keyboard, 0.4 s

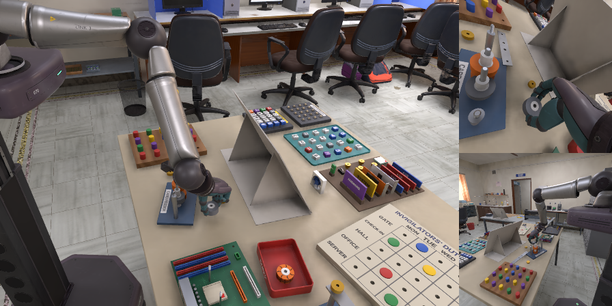R -30 696 711, 0 100 0, 54 0 84, 37, tips 15 20 124, 24 72 125, 6 71 125, -10 41 57, -22 41 52. Camera 749, 2 57 82, 100 -4 0

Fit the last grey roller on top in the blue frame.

> a2 r20 e3 x15 thumb -1 1 0 index 1 -1 -1 ring 0 1 0
